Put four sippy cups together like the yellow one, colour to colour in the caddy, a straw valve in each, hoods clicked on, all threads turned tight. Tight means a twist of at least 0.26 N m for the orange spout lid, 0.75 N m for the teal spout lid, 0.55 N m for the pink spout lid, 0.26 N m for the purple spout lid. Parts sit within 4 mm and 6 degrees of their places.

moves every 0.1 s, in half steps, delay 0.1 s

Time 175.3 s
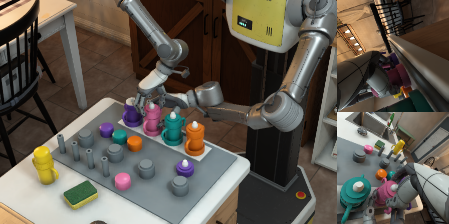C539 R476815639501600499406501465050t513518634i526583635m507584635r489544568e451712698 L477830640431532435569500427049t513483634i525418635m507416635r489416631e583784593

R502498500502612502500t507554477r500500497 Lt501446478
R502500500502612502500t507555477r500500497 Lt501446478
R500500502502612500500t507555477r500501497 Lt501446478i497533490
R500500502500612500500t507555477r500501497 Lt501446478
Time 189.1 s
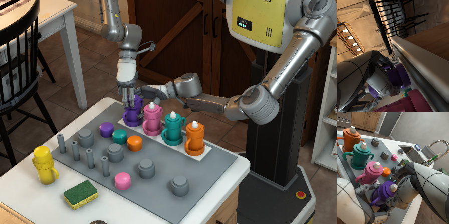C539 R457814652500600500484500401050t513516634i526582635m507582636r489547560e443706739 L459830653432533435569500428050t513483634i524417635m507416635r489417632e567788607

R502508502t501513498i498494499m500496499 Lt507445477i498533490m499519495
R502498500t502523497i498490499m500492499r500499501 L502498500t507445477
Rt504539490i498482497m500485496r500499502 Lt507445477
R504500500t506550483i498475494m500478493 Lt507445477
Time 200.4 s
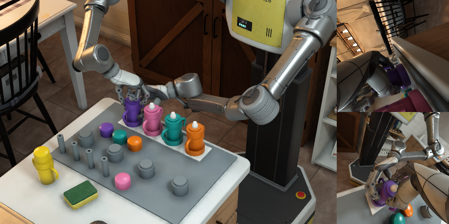C539 R458816652499600500600501497049t513518634i526583635m506582635r488546560e438740728 L459830654432533435569500428049t513483634i524418635m507417635r489417632e567788607

R504504502500540498500t505554477 Lt507445477
R504504502500540500500t505555477 Lt507445477
R504504502500538500500t505555477 Lt507445477
R504504502498538498500t505555477 Lt506445477
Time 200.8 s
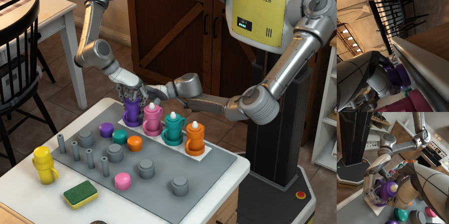C539 R458816652499600501595501469049t513517634i527582635m507582635r488546560e438739736 L459830654432533435569500428050t513483634i524418635m507417635r489417632e567788607

R504504502498540498500t505555477 Lt506445477
R502498500500500500500t505555477 L502498500500500500500t506445477
Rt505555477 Lt506445477
Rt505555477 Lt506445477
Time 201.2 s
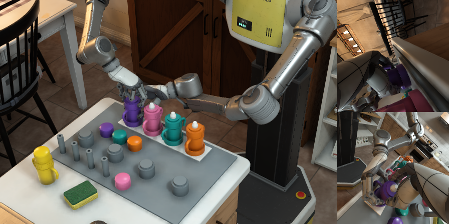C539 R458815653499600500590501457049t513517634i527582635m507582635r488546560e438738740 L459830654431533436568500427050t513483634i525418635m507417635r489417632e567787606

Rt505555477i496470491 Lt506445477
Rt505555477 Lt506445477
Rt505555477 Lt506445477
R504500500500508500500t505555477 Lt506445477
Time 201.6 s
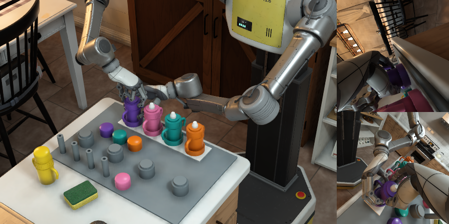C539 R458816652499600501591501460049t513517634i526582635m506582635r488546560e438738739 L459830653431533435568500427050t513483634i524418635m507417635r489417632e567787606

R504500500498518498500t505555477 Lt506445477
R504500502498518498500t505555477 Lt506445477
Rt505555477 Lt506445477
R504502500t505555477 Lt506444477
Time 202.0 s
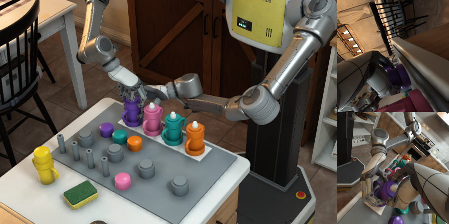C539 R458816653500600500588500452049t513517634i526582635m507582635r488546560e438738741 L459830654431533436568500426050t513483634i525418635m507417635r489417632e567787606

Rt505555477 Lt506444477
Rt505555477 Lt506444477
Rt505555477 Lt506444477
Rt504554479i496472492m499474490 Lt506445478i498531490m499517495
Rt501527494i498486497m500487496 Lt502472494i499515497m499508498r500504499
R502500500t500499500i500499500m500499500 L504498502t500501500i499500500m500500501r500500501
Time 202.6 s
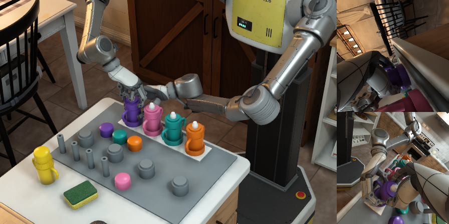C539 R458816652499600500588500452049t513517634i526582635m507582635r488546560e438738741 L459830654430533436567500426050t513483634i525418635m507417635r489417632e567787606

Ri500501500m499500500 Li499499500m500499500r500499500
Rm499500500 Li500499500r500499500
Rt500501500i500501500m500501500 Lt500499499m500499499r500499499
Rt500500499i500501500m500501500 Lt500500499i500499500m500499500r500498500
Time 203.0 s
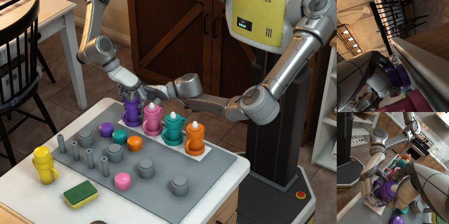C539 R458816652500600500587500451054t513515634i527584635m507584636r488546560e438738742 L459830654431533436568500427055t512486634i525416635m507415636r489416632e567787606

R504492502t499496500i499505500m500505500r500499501 Lt500503499i500495500m500495500r500495500
R504482502t499493500i499509500m500508500r500498505 Lt499506500i500490500m500492500r500492500
R504464500t499493500i499511500m500510500r500499507 L506496504t499507500i500489500m500490500r500491500
R504444498t499493500i500510500m500510500r501500507 L513492509t499504500i500493500r500493500
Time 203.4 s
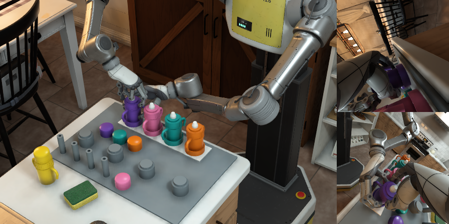C539 R458814653500600500587500451066t512510634i526591636m507591636r489545563e438737742 L459830654431533435569500427066t512490633i525408635m507408635r489409632e567788607

R503436484500492500500t499493500i500509500m500510500r501499506 L525486520t500501500i500498500m500498500r500497500
R506444462500480500500t499494500i500507500m500508500 L540480536t500499500i500501500m500501500r500501500
R508462429500464500500i500504500m500504500r500499503 L549476545i500502500m500502500e500504504
R510482399500448500500i499500500m500500499 L553476547i500502500m500502500e498504506
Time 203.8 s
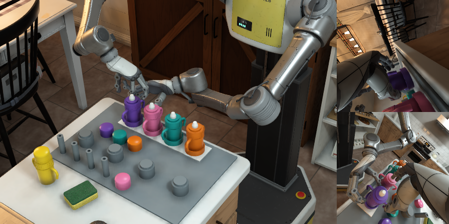C539 R458802647500600499592500460085t511502634i526603636m507603636r489543570e438733739 L465827660431533435569500427072t512493633i525405635m507405635r489405632e568789607

R511498389500444502500i500498500 L549478541t500499501i500502500e497506508
R513508393500446502500i500498500m500499500 L540480536
R511526419500456502500 L528486526t500499500
R511552445500470502500 L517492517
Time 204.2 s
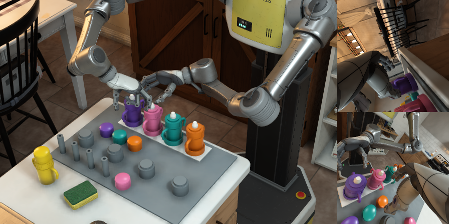C539 R460802624501600500600499499085t510501634i526601636m507602635r489543571e444738707 L474823668431533435568500427069t512492634i525407635m507406635r489406632e567790608

R506572472498484502500
R503582488498492502500 L502498504
R502578498
R502560500
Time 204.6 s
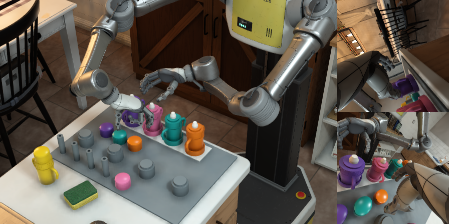C539 R460818618501600500599499510085t510501634i526601636m507602636r489543571e451747693 L475823669431533435569500427068t512491634i525407635m507406635r489406632e567791609

R504538502
R504518502
R504506502
hold
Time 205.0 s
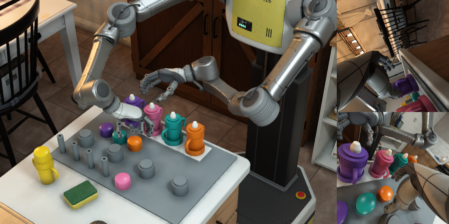C539 R460825618501600500599499510085t510501634i526601636m507602636r489543571e452753691 L475823669431533435569500427068t512491634i525407635m507406635r489406632e567791609

hold
R504498500
Rt500501500
R504504502t501505500i500497500m500496500 L512490499t499504500i500497500m500497500r500497500
R504514502t501508500i500493500m500493500 L526480500t499507500i500493500m500494500r500493500
R504526500502500502500t502510501i500490500m500490500 L540474495t499507500i500492500m500493500r500493500
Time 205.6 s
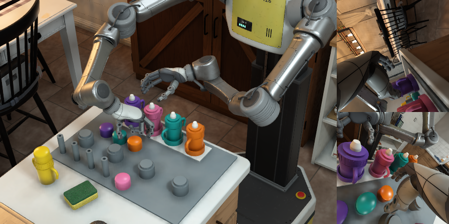C539 R460827618501600499599499510080t511504634i526599636m507599636r489543571e452753691 L477821669431533435569500427072t511493634i525405635m507405636r489404632e567791608

R502534500t502511501i500490500m500490500 L545476489i500495500e518490475
R502532500t502511500i500490500m500489500 L558484472e536490462
R502524502t501509500i500489500m500489500 L575492453t500501500e559490446
R504512502t501508500i500489500m500489500 L590498436e580488435
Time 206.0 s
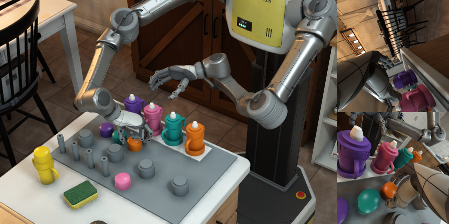C539 R460834618500600500599500510054t513517634i526586636m507586636r489543571e455758689 L487818665431533435568500427083t511499634i525399635m507399635r489399632e572789603

Rt501509500i500489500m500489500 L598498430e596484432
Rt500510498i499495499m500496498r500500499 L602500427e606478433
Rt503532491i498487497m499488495r500500497 L602500427e612472437
Rt506551480i497477493m499479491 L600500426e619464442
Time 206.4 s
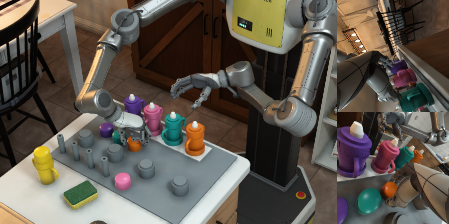C539 R460835618500600500599500510046t513519634i526580636m507580636r489543571e455758689 L508817650431533436568500427084t510499634i525399635m507399635r489399632e592786589

Rt506552477i497473492m499476490r500500497 L600500426e625456450
R502494502t507553476i497469490m499472489r500500497 L602502427e632448458
R504484502t507553476r500500497 L602500427e636438467
R502462504t507552476r500500497 L600500428e637428477
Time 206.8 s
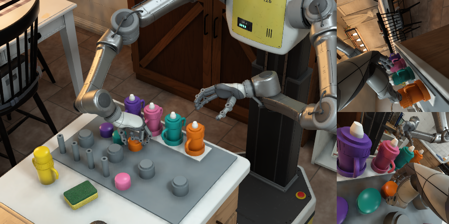C539 R460835618500600500599500510043t514522634i526581636m506580635r489544567e455759689 L527817636431533436568500427084t510499634i525399635m507399635r489399632e619777578

R502438504t507553475r500501497 L602500427e638418489
R502420504t507553475r500501497 L600500428e634412502
R504410502500498500500t507553475r500501497 L600502428e629410516
R524408500500484500500t506553475 L602502427e620402525
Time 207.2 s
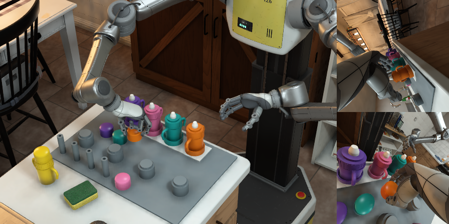C539 R461820618499600500599501510042t514522634i527581636m505579635r489544563e452751691 L551817618431533435568500427084t510499634i525399635m507399635r489399632e649760575

R550410497500464498500t506553475r500501498 L602502425e604402534
R582420491500440498500t506553475 L598500426502496500500e587410539
R607438487502420500500t506553475r500502499 L591500424506492500500e573420540
R621458486502410500500t506553475 L573498425516482499500
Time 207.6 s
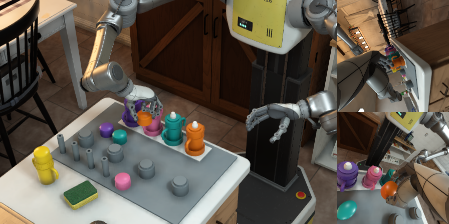C539 R473803616500600499591500542042t514522634i527581636m505579635r489546561e454740687 L572817603432533435570502428084t510499634i525399635m507399635r489399632e672740582

R625476488502408500500t506553475 L550494429530468498500
R620492490502410500500t506553475 L520488439540456499500
R612498491500414500500t506553475e585476424 L497484450544450501500
R594498492500428500500t506553475e582464437 L483486459546448501500
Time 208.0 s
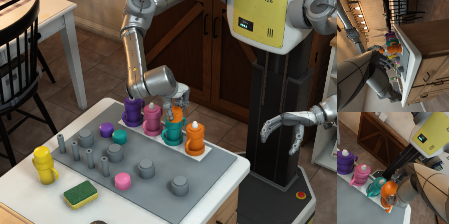C539 R500798613500600500544500590042t514522634i527581636m505579635r489547560e469734670 L581816587449550430585517450084t510499634i525399635m507399635r489399632e681730589

R574498495500446500500t506553475e569470452 L480486463546450501500
R548510499500466500500t506553475 L478484463546450503500
R522530503500482500500t506553475 L476484461546448503500e473490482
R506536504t506553476i495469490 L475486459546448501500
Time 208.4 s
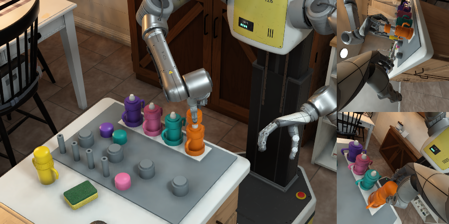C539 R513799611499600500511500599042t514522634i527581636m505579635r489547560e482728660 L578815580471571436595528487084t510499634i525399635m507399635r489399632e680730588

R500526502t506553476 L475486457546450501500
R500514502t506553476 L479486459546450503500
R502504504500500500500t505553475 L481484457546448503500
Rt505553475 L481486457546450501500
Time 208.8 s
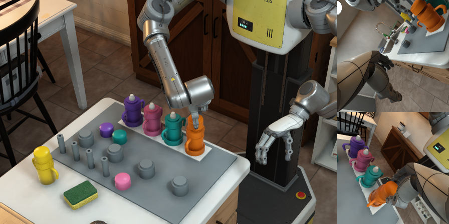C539 R514806611500600500508500600042t514522634i524581636m504579635r489547560e484731658 L574813570492592462589523539084t510499634i525399635m507399635r489399632e675726585

Rt505553475 L481488459544452501500
Rt505553475 L482490463540456501500e461472484
Rt505553475 L486490471532464500500
Rt504553475 L491492481520476501500
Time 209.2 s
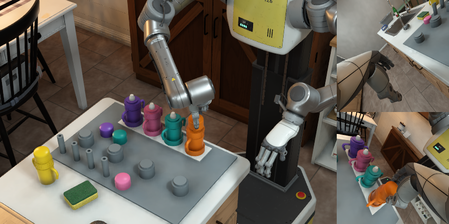C539 R514805611500600500508500600042t514522634i524581636m504579635r489547560e484732658 L571812562499600493570506571084t510499634i525399635m507399635r489399632e668721582

Rt504553476m502474490 L496494492510488499500
Rt504553476 L500496498
Rt504553475 L500496500500498500500
Rt504553475
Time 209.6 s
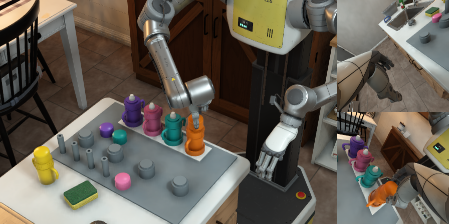C539 R514805611500600500508500600043t514522634i525581636m507579635r489547560e484731658 L570811560500600501564500577084t510499634i525399635m507399635r489399632e665718581

Rt504553475
Rt504553475 L498498504
Rt503553475
R498498504t503553475
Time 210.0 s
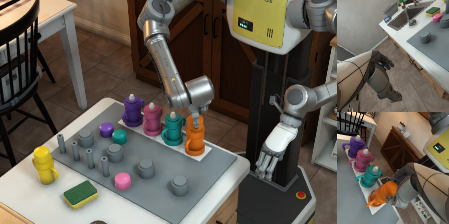C539 R514805611500600500508500600043t514522634i525581636m507579635r489547560e484732658 L570811560500600501563500577084t510499634i525399635m507399635r489399632e665718581

R497498508t503553475 L498498506
R497498508t503553475 L497498508
Rt503553475
Rt503553475
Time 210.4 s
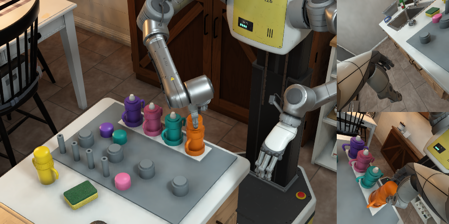C539 R514805612500600500508500600043t514522634i525581636m507579635r489547560e483731659 L569811561500600500563500577084t510499634i525399635m507399635r489399632e665718581

R500498504t503553475
Rt503553475
Rt503553475
R502502504t503553475
R504506504t503553475
R502508504t503553475
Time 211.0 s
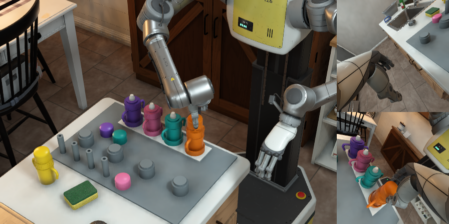C539 R514806612500600500508500600043t514522634i525581636m507579635r489547560e483731659 L569811561500600500563500577084t510499634i525399635m507399635r489399632e665718581

R500510504t503553475
R500510504t503553475
R500510504t503553475
R500510504t503553475
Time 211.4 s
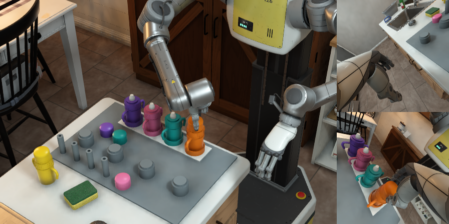C539 R514808612500600500508500600043t514522634i525581636m507579635r489547560e483733658 L569811561500600500563500577084t510499634i525399635m507399635r489399632e665718581

R500512504t503552475i497469490
R500516504t502553475 L500498502
R500522502t502553476
R500524502t507553476i497470491m498473489
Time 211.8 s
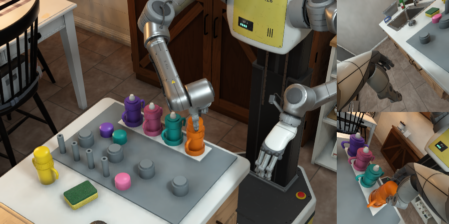C539 R514809612500600500508500600042t514521634i526580635m507579635r489547560e483733658 L569811561500600500563500577084t510499634i525399635m507399635r489399632e665718581

R500528502t507553476
R500532504t507553476m499473489
R500500502t507553476
Rt507553476
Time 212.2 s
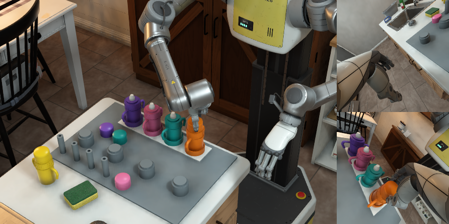C539 R514809612499600500508500600042t514521634i527580635m506578634r489547560e484734658 L569811561500600500563500577084t510499634i525399635m507399635r489399632e664718581

Rt507553476
Rt507553476
Rt507553476
Rt507553476
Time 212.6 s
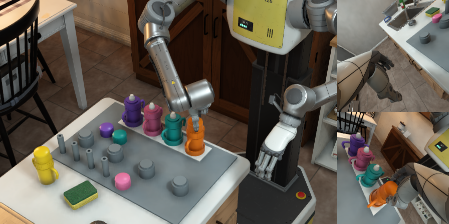C539 R514809612500600500508500600042t514521634i527580635m507579635r489547560e484734658 L569811561500600500563500577084t510499634i525399635m507399635r489399632e665718581

R500502504t507553476
R500500504t507553476
R500498504t507553476
R500496504500506498500t507553476
R500496504500512500500t507553476
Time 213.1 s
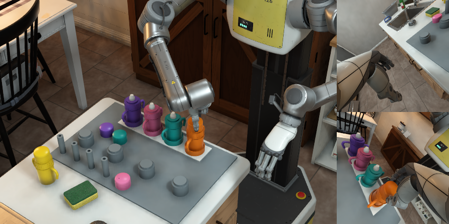C539 R514809612500600500508500600042t514521634i527580635m507579635r489547560e483734658 L569811561500600500563500577084t510499634i525399635m507399635r489399632e665718581

R498498504500510500500t507553476
Rt507553476
R500498504t507553476
Rt507553476
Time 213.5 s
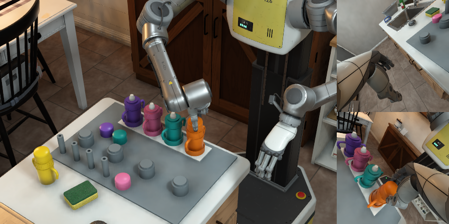C539 R514809612500600501514499599042t514521634i527580635m507579635r489547560e483734659 L569811561500600500563500577084t510499634i525399635m507399635r489399632e665718581

Rt505542485i497477494m499479492
R500496504t501515497i499492499m500492498
Rt500499500i500501500m500500501
Rm500501500
Ri500501500
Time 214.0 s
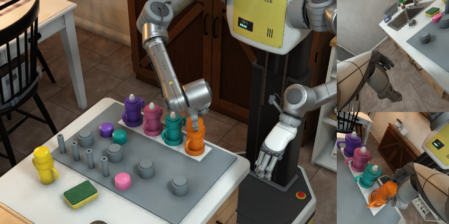C539 R514808612500600501514499599045t513519634i527581636m507579635r489547560e483734659 L569811561500600500563500577084t510499634i525399635m507399635r489399632e665718581

Rt500501500i500501500m500501499
R500494504t500499500i500503500m500503500
R500484504498500500500t499495500i499507500m500507500r500499503
R498470504t499492500i499509500m500509500r500497506
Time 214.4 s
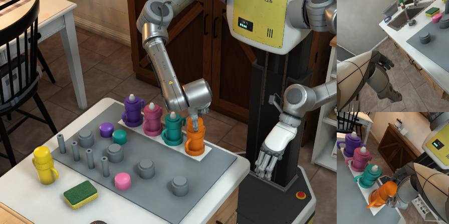C539 R514808612500600501514499599049t513518634i528583636m507582635r489547560e482734659 L569811561500600500563500577084t510499634i525399635m507399635r489399632e665718581

R494460504500496500500t499492500i499510500m500510500r500497507
R488458507500488500500t499492500i499509500m500510500r500498507
R463470514500466500500t499492500i499510500m500511500e502452504
R431488520500440500500t499492500i499509500m500510500r500500503e499442508
